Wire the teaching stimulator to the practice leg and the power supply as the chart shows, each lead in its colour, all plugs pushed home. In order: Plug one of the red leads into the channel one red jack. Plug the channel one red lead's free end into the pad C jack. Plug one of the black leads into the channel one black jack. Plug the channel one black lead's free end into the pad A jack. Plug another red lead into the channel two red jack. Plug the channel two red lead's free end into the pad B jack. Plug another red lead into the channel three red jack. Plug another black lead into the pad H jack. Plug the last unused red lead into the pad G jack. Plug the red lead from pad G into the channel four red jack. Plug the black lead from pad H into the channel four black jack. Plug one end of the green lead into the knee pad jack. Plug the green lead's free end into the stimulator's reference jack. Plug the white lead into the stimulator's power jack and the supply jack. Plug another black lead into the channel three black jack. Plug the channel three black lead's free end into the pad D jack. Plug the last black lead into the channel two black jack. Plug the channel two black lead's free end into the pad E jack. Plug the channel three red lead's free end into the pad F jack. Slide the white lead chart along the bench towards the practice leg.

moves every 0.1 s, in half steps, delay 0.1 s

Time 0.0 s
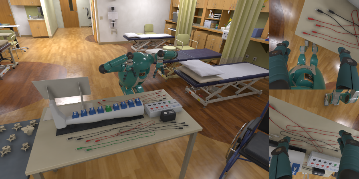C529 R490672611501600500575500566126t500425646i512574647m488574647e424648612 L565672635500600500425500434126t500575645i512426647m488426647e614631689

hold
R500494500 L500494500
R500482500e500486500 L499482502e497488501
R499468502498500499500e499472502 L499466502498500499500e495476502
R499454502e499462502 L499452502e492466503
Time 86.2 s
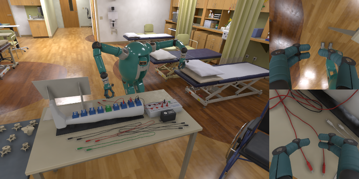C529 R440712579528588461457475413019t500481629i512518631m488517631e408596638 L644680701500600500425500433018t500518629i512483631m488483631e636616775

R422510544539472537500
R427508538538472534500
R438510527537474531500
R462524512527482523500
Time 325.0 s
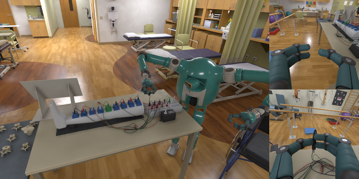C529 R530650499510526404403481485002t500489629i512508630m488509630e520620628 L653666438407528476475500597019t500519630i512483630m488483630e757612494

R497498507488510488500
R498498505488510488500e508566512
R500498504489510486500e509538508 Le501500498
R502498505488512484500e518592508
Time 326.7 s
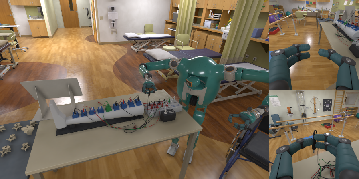C529 R529650501498510401400500502002t500489629i512508630m488509630e523651634 L654666438407528476475500597019t500519630i512483630m488483630e757612495

R494500493 B495499501
R496500489 B494499501
R494500489 B493499500
R494500489 B492499501
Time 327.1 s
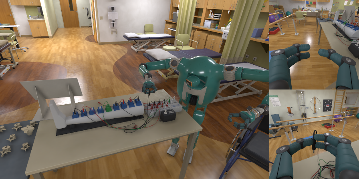C529 R529649501498510401400500502002t500489629i512508630m488509630e523650634 L655666440407528476475500597019t500519630i512483630m488483630e758612497

R493500486 B492499501
R491500485 B491499501
R490500483 B490499501
R492498483500502500500 B489499501
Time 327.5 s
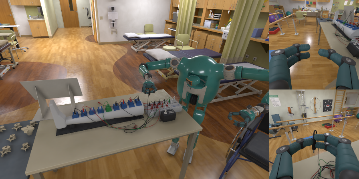C529 R529650501499510401400500501002t500489629i512508630m488509630e524650634 L657666444407528475474500597019t500519630i512483630m488483630e760612501

R490498483 B489498501
R488500482 B488498501
R487500479 B488498501
R490500478 B487498501
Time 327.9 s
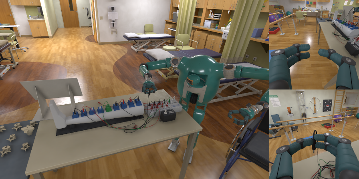C529 R529649501498510401400500502002t500489629i512508630m488509630e525650634 L659666449407528475474500597019t500519630i512483630m488483630e762612506

R488500477 B486498501
R488500477 B486498502
R488498477 B486498502
R484500476500502500500 B485498501
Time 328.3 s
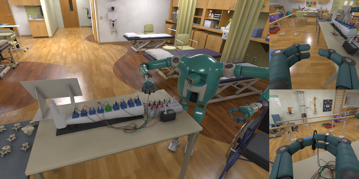C529 R530649501499510401400500501002t500489629i512508630m488509630e527649634 L663666455407528475474500596019t500519630i512483630m488483630e766612513

R485500474 B484498501
R487500475 B484498502
R487498475 B484498502
R484500471 B484498502
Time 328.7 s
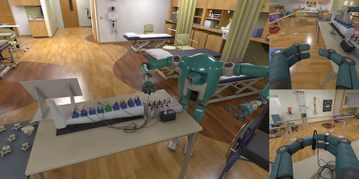C529 R530649501499510401400500501002t500489629i512508630m488509630e529648634 L666666462407528474473500596019t500519630i512483630m488483630e769612520

R484500471500502500500 B483497501
R485500474 B483497501
R485500474 B483498502
R484498471 B483498502
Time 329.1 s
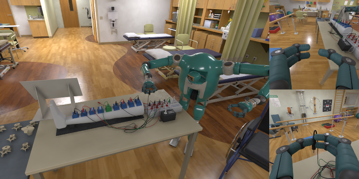C529 R529649502498510401400500502002t500489629i512508630m488509630e531646635 L669666468408528474473500596019t500519630i512483630m488483630e771612526

R485500469 B483498502
R486500472500502500500 B483497502
R485500474 B483497502
R483500473 B483498501
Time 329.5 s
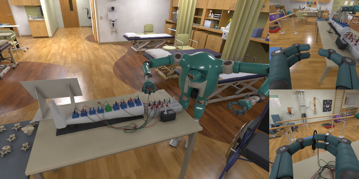C529 R530650501498510401400500502002t500489629i512508630m488509630e534643634 L673666475408528473472500596019t500519630i512483630m488483630e774612534

R484500471 B483498501
R487500470 B484498502
R485500474 B484498502
R485500474500502500500 B484497501
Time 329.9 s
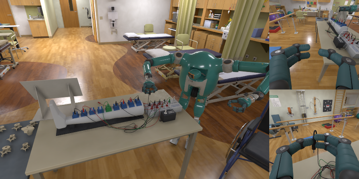C529 R530649501499510400400500501002t500489629i512508630m488509630e538637634 L677666483408528473472500596019t500519630i512483630m488483630e778612543

R487502475 B484497501
R484500476 B484498502
R487500475 B485498502
R489500475 B486498501
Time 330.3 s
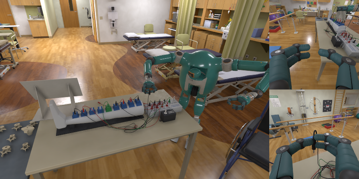C529 R530649502498510400400500501002t500489629i512508630m488509630e541634634 L679666489408528472471500596019t500519630i512483630m488483630e780612548

R486502477 B486498501
R486500477 B486498501
R490500478500502500500 B487498502
R489498480 B488498502
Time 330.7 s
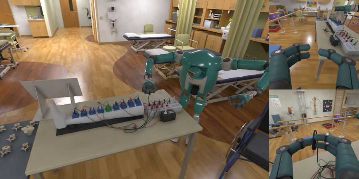C529 R530649502499510400400500501002t500489629i512508630m488509630e546629632 L682666494408528472471500596019t500519630i512483630m488483630e783612555

R489502480 B488499501
R489500480 B489499501
R490500483 B490498501
R492500483 B490498501
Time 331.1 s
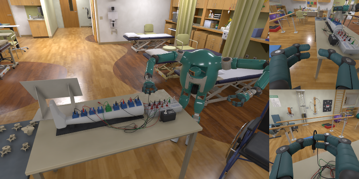C529 R530649502499510400400499501002t500489629i512508630m488509630e552627630 L685666500408528472470500596019t500519630i512483630m488483630e785612561

R490502487 B491499501
R493500486 B492499501
R493498486500502500500 B493499501
R494502489 B493499500
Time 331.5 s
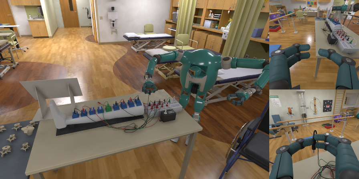C529 R530649502499510400400499501002t500489629i512508630m488509630e555626629 L686666503408528471470500595019t500519630i512483630m488483630e787612564

R493500490 B494499500
R497500492 B495499500
R497500492 B496500501
R496502494 B497500501
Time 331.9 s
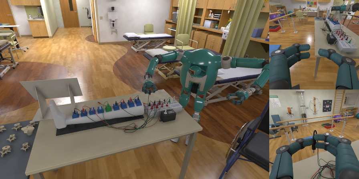C529 R530649502498510400400499502002t500489629i512508630m488509630e558626628 L687666505408528471470500595019t500519630i512483630m488483630e788612567

R498500495 B498500500
hold
R498500499 B499500500
hold
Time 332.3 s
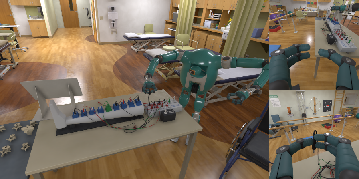C529 R530649502498510400400499502002t500489629i512508630m488509630e560626627 L687666506408528471470500595019t500519630i512483630m488483630e788612568

hold
hold
hold
R500500500
B498498501
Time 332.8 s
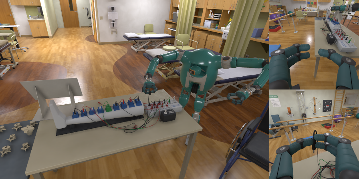C529 R530649502498510400400499502002t500489629i512508630m488509630e560627627 L687666506408528471470500595019t500519630i512483630m488483630e788612568

B495494504
B491488508
B487483511
B484479514
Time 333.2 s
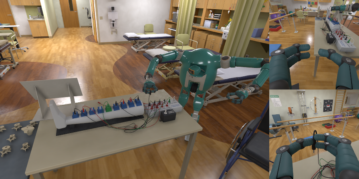C529 R531649503500510400400499500002t500489629i512508630m488509630e559626629 L688666510409528470469500595019t500519630i512483630m488483630e788612572

B481475517
B478472519
B476469521
B474466522
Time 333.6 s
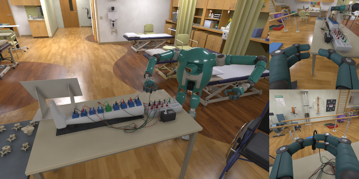C529 R533649508505510401400499495002t500489629i512508630m488509630e555626635 L690666524411528465464500593019t500519630i512483630m488483630e786612590

B473464524
B472463525
B472463525
B472463524
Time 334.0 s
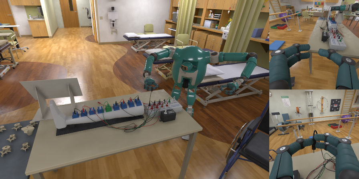C529 R536649516512510401401499487002t500489629i512508630m488509630e548626643 L691666543413528458457500590019t500519630i512483630m488483630e782612615

B473464524
B474466523
B475468522
B477470520
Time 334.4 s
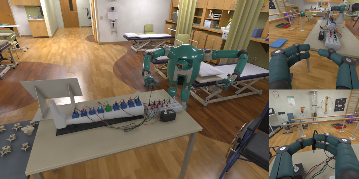C529 R538649524520510402402499480002t500489629i512508630m488509630e541626651 L690666562417528452450500587019t500519630i512483630m488483630e776612641

B480474517
B483478515
B487482512
B490487509
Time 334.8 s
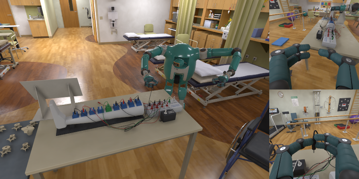C529 R539649529525510404403499475002t500489629i512508630m488509630e535626657 L689666575419528448446500584019t500519630i512483630m488483630e771612660

B493492506
hold
B499497501
B499494503
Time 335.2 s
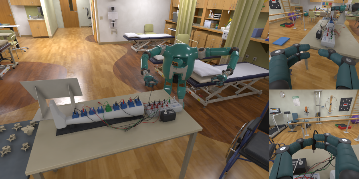C529 R539649531526510404403499474002t500489629i512508630m488509630e533626659 L689666579420528447445500583019t500519630i512483630m488483630e769612666

B498490507
B496485510
B495480512
B494476514
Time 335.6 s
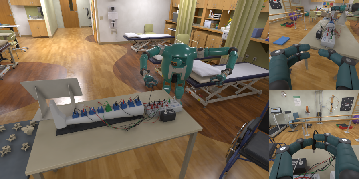C529 R539649530528510405404499472002t500489629i512508630m488509630e530626659 L688666582421528445443500582019t500519630i512483630m488483630e766612670

B493473517
B493471519
B492468520
B492466522
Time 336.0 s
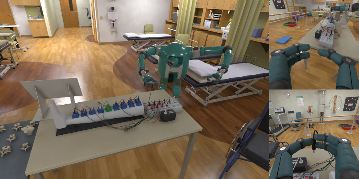C529 R538649530533510406406499467002t500489629i512508630m488509630e523626658 L684666590424528441439500579019t500519630i512483630m488483630e758612681

B492464523
B491463523
B491463523
B491463524
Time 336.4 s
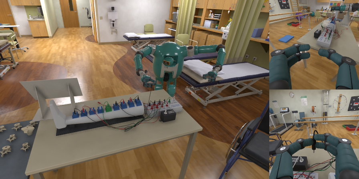C529 R536649530540510409408499460002t500489629i512508630m488509630e513626657 L678666600429528436433500574019t500519630i512483630m488483630e745612696

B491463524
B492465522
B492466521
B493469520
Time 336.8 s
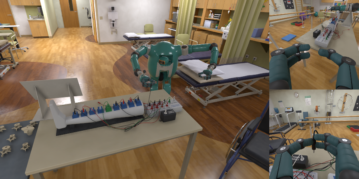C529 R535649530546510412411499454002t500489629i512508630m488509630e502626655 L671666609433528431428500569019t500519630i512483630m488483630e732612710

B493471519
B494475516
B494478514
B495482511
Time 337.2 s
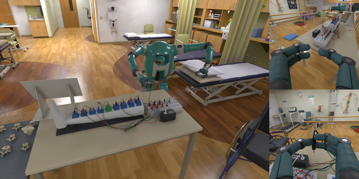C529 R534649530551510414414499449002t500489629i512508630m488509630e495626652 L666666616437528427424500565019t500519630i512483630m488483630e720612721

B497486509
B498490506
B499495503
B500498501
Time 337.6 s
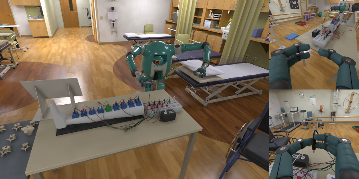C529 R534649530553510416415499447002t500489629i512508630m488509630e490626651 L663666619439528426423500564019t500519630i512483630m488483630e714612726

B501496502
B502492504
B503487506
B504483508
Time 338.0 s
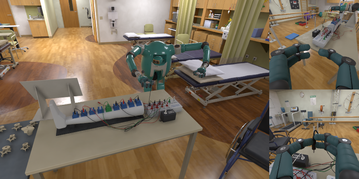C529 R533649528554510416416499446002t500489629i512508630m488509630e488626649 L662666619440528425422500563019t500519630i512483630m488483630e711612727

B505479510
B506475511
B507472513
B508470514
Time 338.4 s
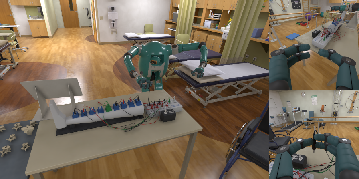C529 R530649523557510418418499443002t500489629i512508630m488509630e481626642 L656666619442528423420500560019t500519630i512483630m488483630e701612728

B509468515
B509465516
B509464517
B510463517
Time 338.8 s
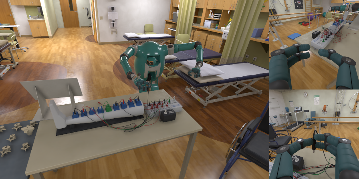C529 R527649517560510421420499440002t500489629i512508630m488509630e474626635 L648666617446528421418500557019t500519630i512483630m488483630e691612728

B510463517
B510463517
B509464517
B509465517
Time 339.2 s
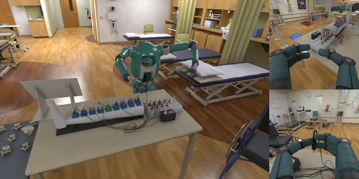C529 R523649508564510424423499436002t500489629i512508630m488509630e464626624 L639666615450528418415500552019t500519630i512483630m488483630e676612728

B509467516
B508469514
B507471513
B507475512
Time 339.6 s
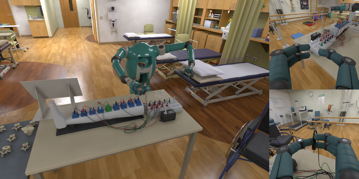C529 R520650501568510427427499432002t500489629i512508630m488509630e456626613 L631666613454528416412500548019t500519630i512483630m488483630e662612728

B506478511
B505482508
B503486506
B502490505
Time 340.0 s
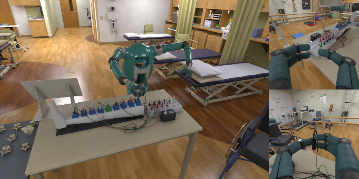C529 R518650496570510429429500430002t500489629i512508630m488509630e449626605 L625666611457528414411500545019t500519630i512483630m488483630e651612727

B501494503
hold
hold
hold
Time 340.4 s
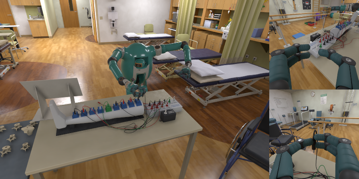C529 R518649495570510429429499429002t500489629i512508630m488509630e449626604 L624666611457528414411500545019t500519630i512483630m488483630e650612727

hold
hold
R478494501497502501500
R453488503495502502500
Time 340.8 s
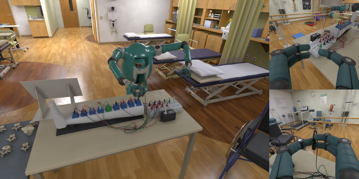C529 R518649495570510429429499429002t500489629i512508630m488509630e449626604 L624666611457528414411500545019t500519630i512483630m488483630e650612727

R424482504492504503500
R405482507491508500500
R391486509493512495500
R385494513495514487500
